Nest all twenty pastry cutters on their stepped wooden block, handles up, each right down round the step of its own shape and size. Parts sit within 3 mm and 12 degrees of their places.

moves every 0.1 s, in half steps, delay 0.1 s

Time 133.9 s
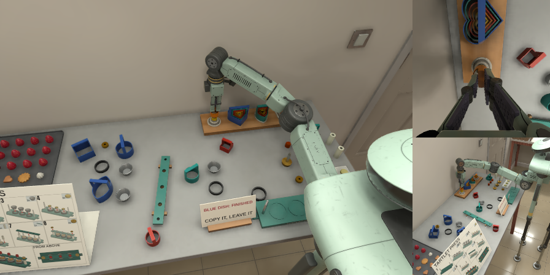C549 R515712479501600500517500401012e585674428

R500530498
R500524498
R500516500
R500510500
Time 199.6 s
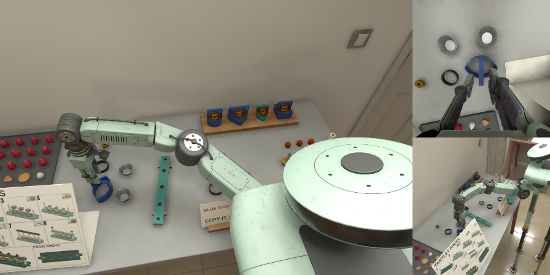C549 R405710388500600500491500400030e493669386

hold
R500514500500500502492
R502528498
R502534500
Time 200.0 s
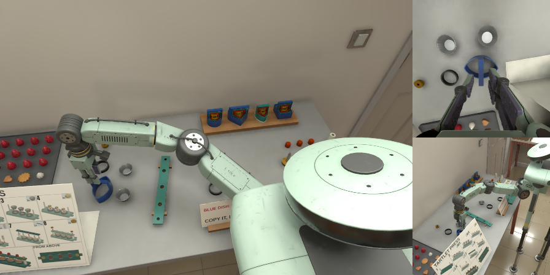C549 R405713388500600500491500400027e494670388

R500528500
R500520500500502500500
R500514500500502500488
R500506500500498500500
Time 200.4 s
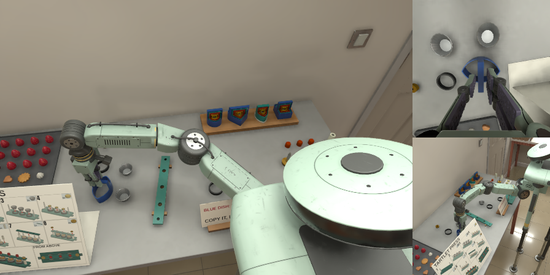C549 R405718388500600500490500400019e495672390

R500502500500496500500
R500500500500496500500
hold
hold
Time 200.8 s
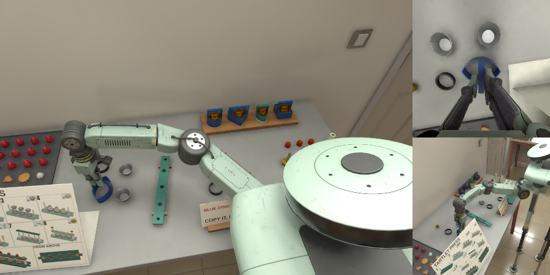C549 R405718388500600500492500400012e495672390

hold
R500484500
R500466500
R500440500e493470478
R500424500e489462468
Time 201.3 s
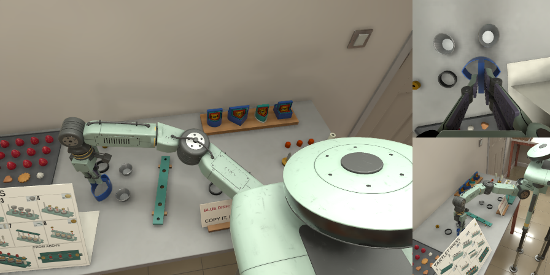C549 R405711388500600500492500400012e494669388

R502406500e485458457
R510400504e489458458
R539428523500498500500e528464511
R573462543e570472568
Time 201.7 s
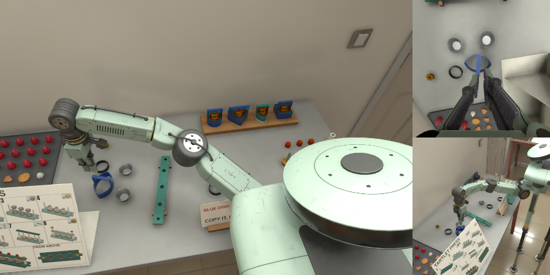C549 R408693389499600500493500400010e494661383

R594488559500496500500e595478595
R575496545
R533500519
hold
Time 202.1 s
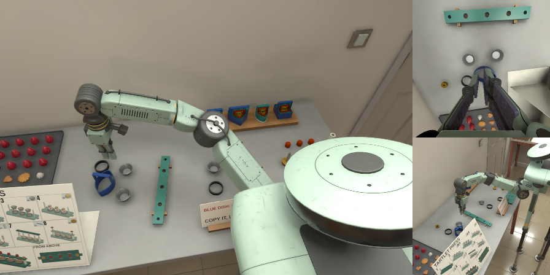C549 R422691398499600500495500400010e509658397

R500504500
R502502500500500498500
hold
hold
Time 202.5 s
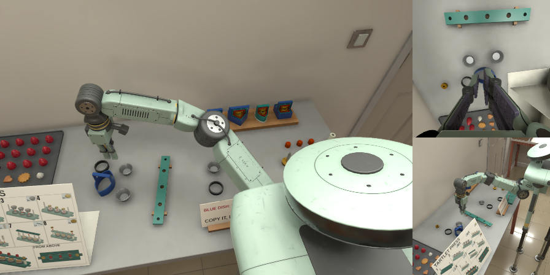C549 R422691398500600500495500400010e509658396

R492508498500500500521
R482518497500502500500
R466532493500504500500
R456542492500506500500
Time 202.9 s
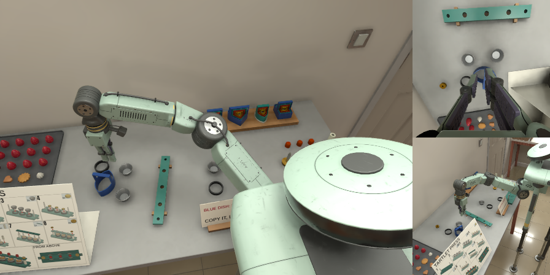C549 R419695397500600500493500400023e505660395

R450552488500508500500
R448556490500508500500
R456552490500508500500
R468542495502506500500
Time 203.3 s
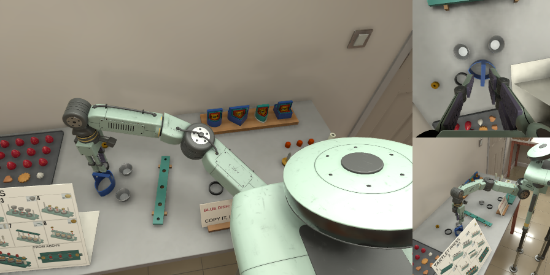C549 R409706395501600499488499401031e496667389

R482530497502504502500
R492520498
R498510500500502500500
hold
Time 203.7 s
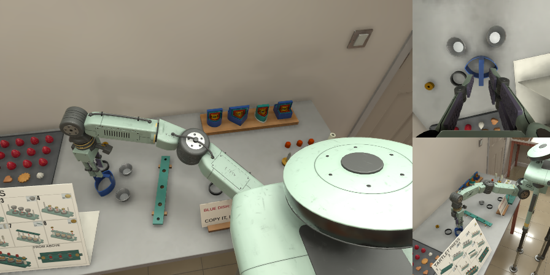C549 R406710395500600500486500401031e494670388

hold
hold
R500500500
hold
R500508500500500500491e504496502
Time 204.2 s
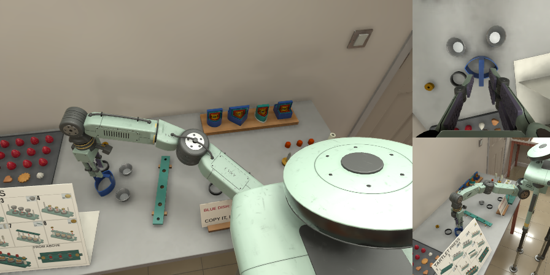C549 R406710395500600500486500401031e494670388

R500520500
R500528500500498500500
R500532500
R500524500
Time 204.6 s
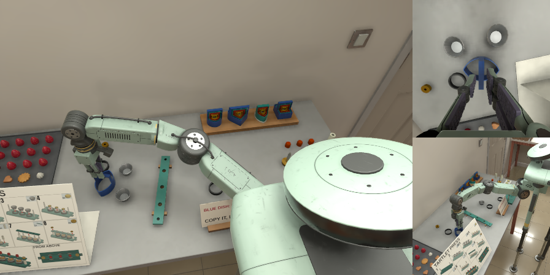C549 R406716394500600500487500401022e495671390

R500516500
R500510500500502502488
R500504500500504502500
R500500502500504500500
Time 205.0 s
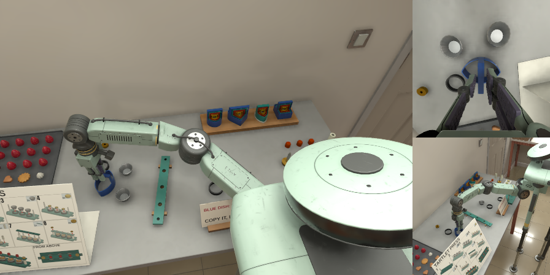C549 R406718395500600500485500401016e496672391

hold
hold
hold
R500500500500500500497
hold
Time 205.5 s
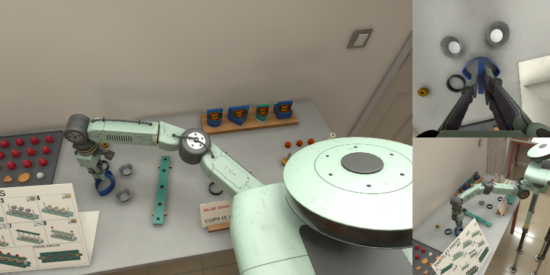C549 R406718395500600500484500401012e495672391

hold
R500484500
R500466500
R504442500
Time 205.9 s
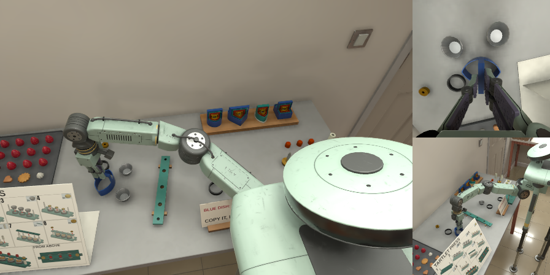C549 R406715395500600500484500401012e495671390

R510426504
R526414515500498500500e514454490
R545416526500496500500
R569434538500494500500
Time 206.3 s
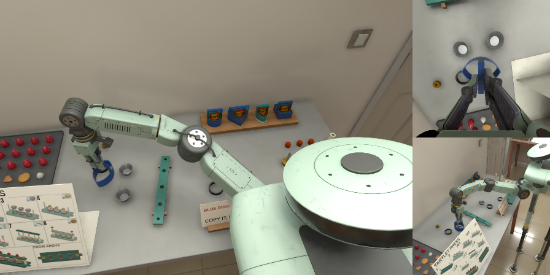C549 R411698397500600500486500401012e498663388

R586458549500494500500
R596480553500494500500e596480571
R598490555e600484565
R598494553498494498500e596488555
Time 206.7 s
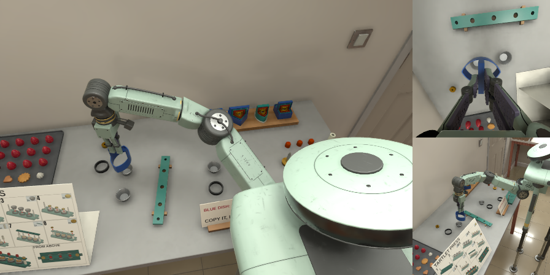C549 R430692408499600501490501401012e517658403

R598496553498494498500e594494547
R600498555498494498500e595496541
R600496557498494498500e595500533
R600494555e593500527
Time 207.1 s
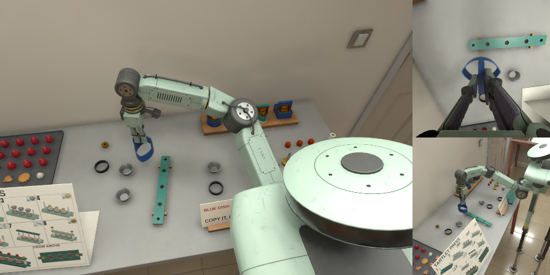C549 R451691420499600500494500400012e537656412

R600496555500496500500e591502523
R600496555500494500500e589502517
R598496555500494498500e584504511
R596494555500494498500e578506507
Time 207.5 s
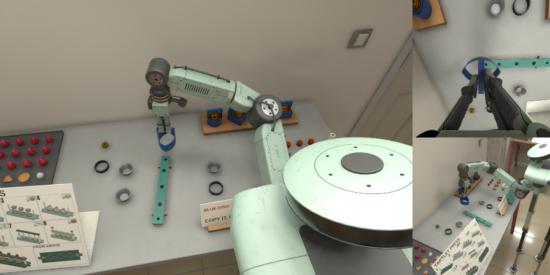C549 R472690432499600500498500400012e556657416

R596494555500494498500e576506503
R598494555500494500500e576508501
R600494555e574510499
R596496553498496498500e566508494
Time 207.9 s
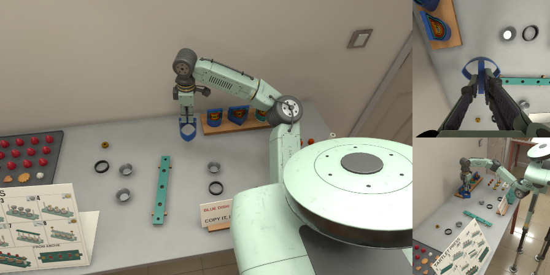C549 R492688443499600500502500400012e573659416

R598496555498494498500e562506490
R598494553500494498500e558508490
R596494553500494500500e556510488
R598494555e550508488
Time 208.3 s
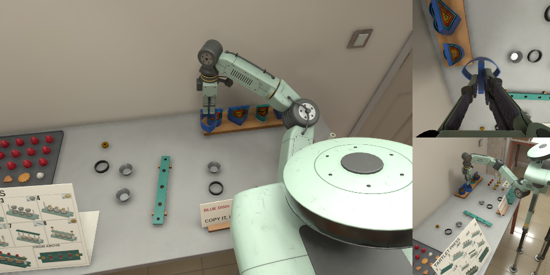C549 R512687455499600500506500400012e585661414

R600496555500496498500e546508488
R598494553502494498500e540506487
R598494555502494500500e536504487
R596494555500494500500e528504489
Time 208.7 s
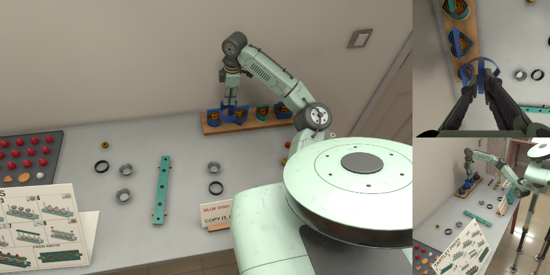C549 R533686467499600500510500400012e595662412

R598494555500494498500e522502491
R598496555e516500493
R598496555502496498500e512500492
R594498553502494500500e506500496
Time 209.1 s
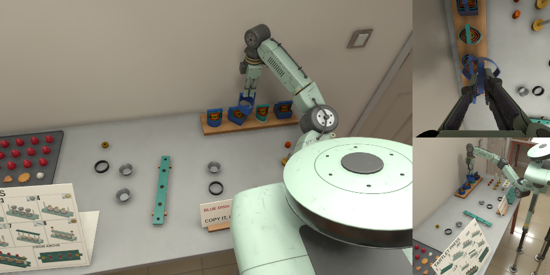C549 R554685479499600500513500401012e598663410

R588504549500494500500e500502500
R575518543500496498500e500506502
R555530532
R531532519502498498500
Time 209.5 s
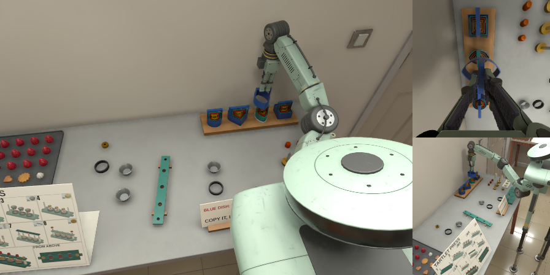C549 R570688487499600499516499401012e599664411

R514526508
R502514502502498500500
R500506500
hold
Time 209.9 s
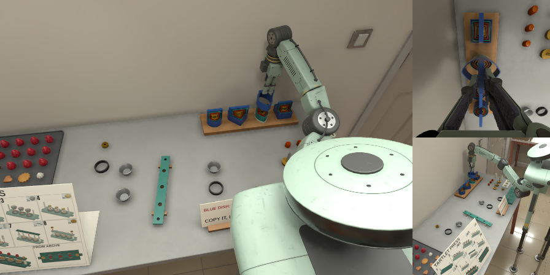C549 R571692489500600500518500402012e601666411

R500500500
R498502500
R500516500
R500532500
R500546502
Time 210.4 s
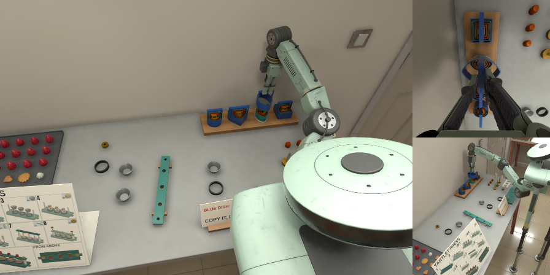C549 R571694489500600500518500402012e602668411

R500550502e518514495
R500548500e518504491
R500542498e516504493
R500538498
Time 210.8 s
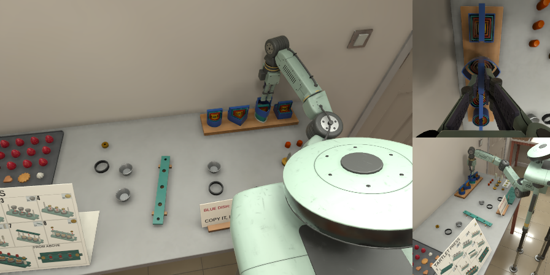C549 R571704489500600500518500402012e606671409

R502534500
R500524500
R498518500
R500514500
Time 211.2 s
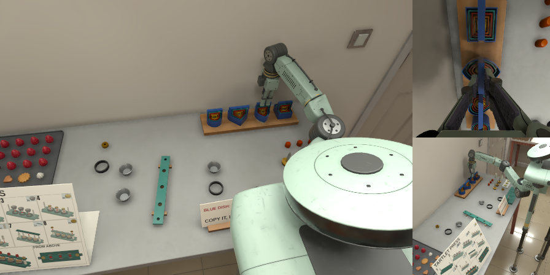C549 R571711489500600500517500402012e608674409

R500510500
hold
hold
R500500500500500500510
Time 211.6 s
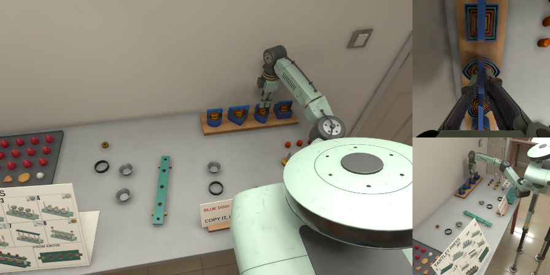C549 R571712489500600500518500402012e608675409

hold
hold
hold
hold
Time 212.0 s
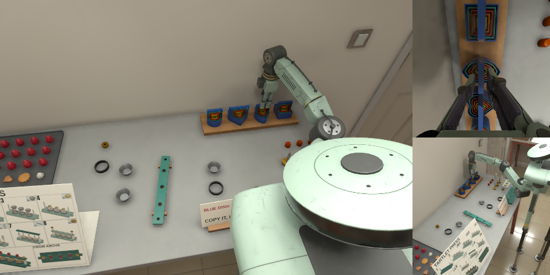C549 R571712489500600500518500402022e608675409

hold
R500486500500500500528
R500468500
R500448500
R500436500e478462501
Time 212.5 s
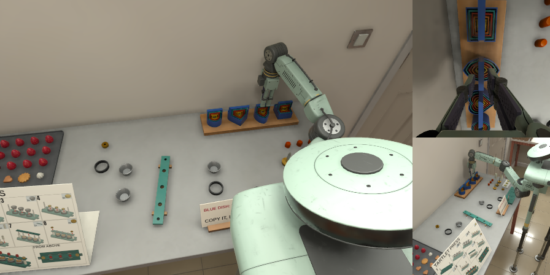C549 R571706489500600500518500402032e606672409

R500438500
R500446500
R500462500
R500476500
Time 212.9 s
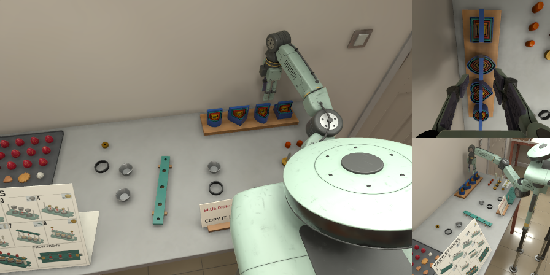C549 R571695489499600500518500402050e602666410

R500488500
hold
hold
hold
hold
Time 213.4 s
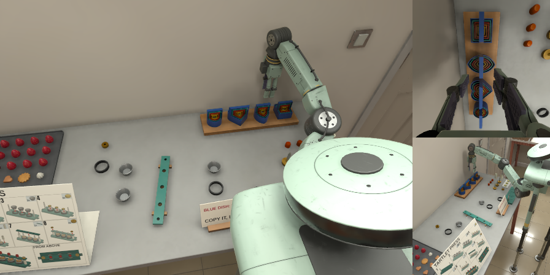C549 R571694489500600500518500402050e601665410

hold
R502502500
hold
hold
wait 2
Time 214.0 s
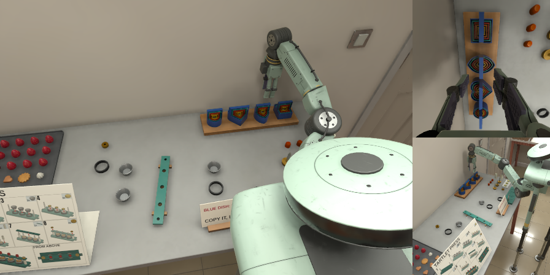C549 R572694489500600500518500402050e602665410

hold
hold
hold
hold
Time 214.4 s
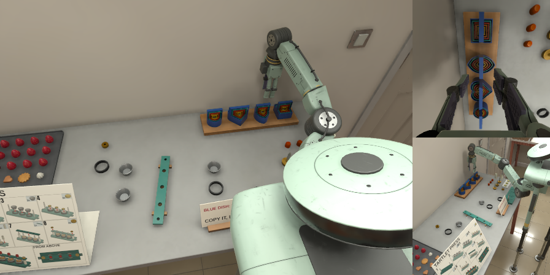C549 R572694489500600500518500402050e602665410

hold
hold
hold
hold
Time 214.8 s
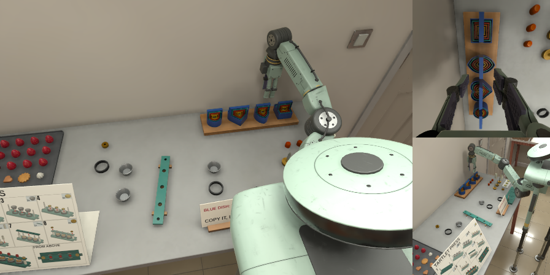C549 R572694489500600500518500402050e602665410

done
